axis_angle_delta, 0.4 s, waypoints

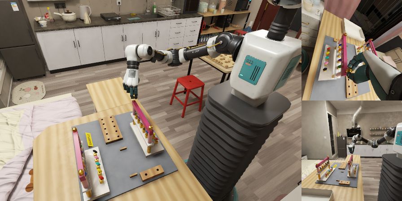R 442 -359 243, 0 0 -100, 61 79 0, 11, tips 15 34 124, 24 60 125, 7 58 125, -10 42 56, -22 41 51. Base. Camera 814 294 801, -47 -63 -62, -82 56 5

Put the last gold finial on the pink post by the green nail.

position: 0.2 0.0 -0.6; rotation: 0.64 0.77 0.00 2.0; gripper: 0.0; thumb: 0.1 1.3 -0.4; index: -0.1 -0.7 -0.2; middle: 0.0 -0.7 -0.3; ring: 0.0 0.0 0.0; little: 0.0 0.0 0.0
base: 0.0 0.0 0.0
